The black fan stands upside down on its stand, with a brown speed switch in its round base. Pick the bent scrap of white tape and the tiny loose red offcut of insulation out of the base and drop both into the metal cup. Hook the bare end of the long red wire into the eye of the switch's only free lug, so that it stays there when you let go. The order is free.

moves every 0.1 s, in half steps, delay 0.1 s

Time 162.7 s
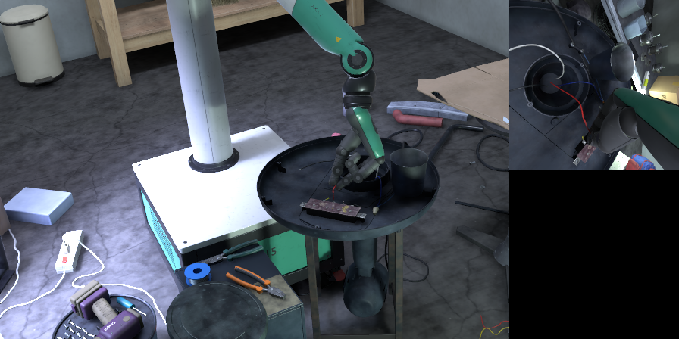C531 R527703567433571476573555459000t522550654i525565655m509556579

R500494502
hold
R500498500
hold
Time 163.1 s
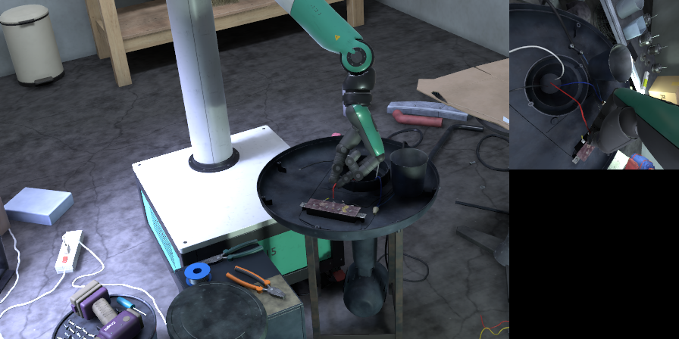C531 R527702567433571476573555459000t522550654i525565655m509556579

hold
R500500502
R501500504
hold
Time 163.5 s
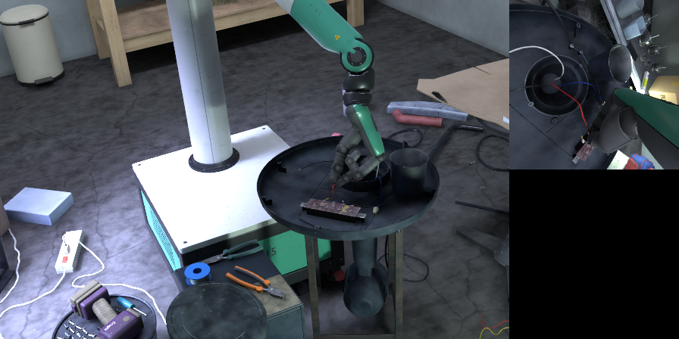C531 R527701567433571476573555459000t522550654i525565655m509556579

hold
hold
R500502500
R500504500
